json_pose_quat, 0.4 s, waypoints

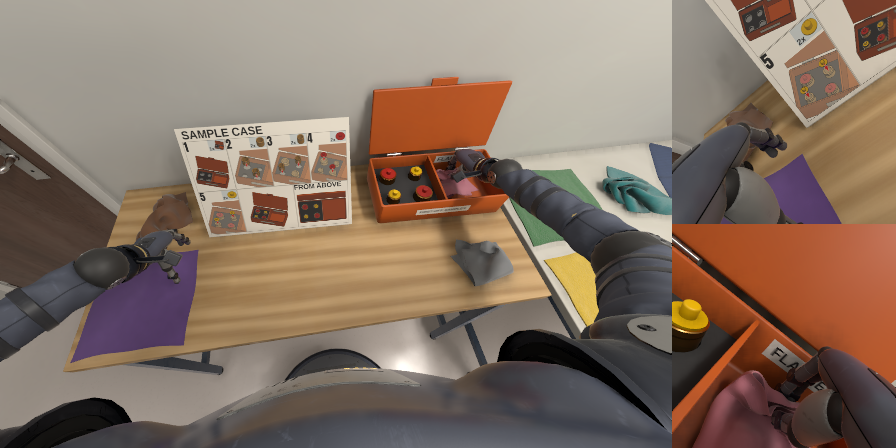R 654 -465 886, 27 0 -96, 96 0 27, 1, tips 13 37 124, 23 53 126, 7 54 125, -10 42 57, -22 40 53. L 449 348 907, 0 0 -100, -100 0 0, 90, tips 15 6 124, 24 -100 126, 6 -99 126, -10 -41 66, -21 -39 59. Base. Head -8 58. Camera 118 -9 1526, 52 -7 -85, -14 -99 0
{"right": {"position": [0.654, -0.465, 0.886], "rotation": [0.097, 0.701, 0.700, 0.098], "gripper": 0.001, "thumb": [0.013, 0.037, 0.124], "index": [0.023, 0.053, 0.126], "middle": [0.007, 0.054, 0.125], "ring": [-0.010, 0.042, 0.057], "little": [-0.022, 0.040, 0.053]}, "left": {"position": [0.449, 0.348, 0.907], "rotation": [0.002, 0.706, -0.708, 0.000], "gripper": 0.090, "thumb": [0.015, 0.006, 0.124], "index": [0.024, -0.100, 0.126], "middle": [0.006, -0.099, 0.126], "ring": [-0.010, -0.041, 0.066], "little": [-0.021, -0.039, 0.059]}, "base": [0.000, 0.000, 0.000], "head": [-0.139, 1.013]}

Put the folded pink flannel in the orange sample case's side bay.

{"right": {"position": [0.643, -0.465, 0.883], "rotation": [0.063, 0.707, 0.702, 0.063], "gripper": 0.034, "thumb": [0.015, 0.024, 0.124], "index": [0.024, 0.070, 0.125], "middle": [0.005, 0.076, 0.125], "ring": [-0.010, 0.041, 0.065], "little": [-0.022, 0.040, 0.058]}, "left": {"index": [0.024, -0.099, 0.125], "ring": [-0.010, -0.040, 0.066]}}
